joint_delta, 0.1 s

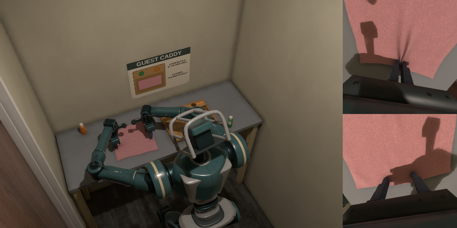R joints 88 -11 -95 49 -89 85 -33, 520 97 20, 1 0 -100, 100 5 1, 60. L joints 77 53 -78 86 -98 91 -55, 514 318 16, 1 0 -100, -100 -4 -1, 7. Torso joints 306. Base. Camera -704 441 1589, 62 -26 -74, -40 -92 -2

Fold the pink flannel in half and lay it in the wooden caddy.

R497499499498499498499500 L497499498498499499499497 B500500500
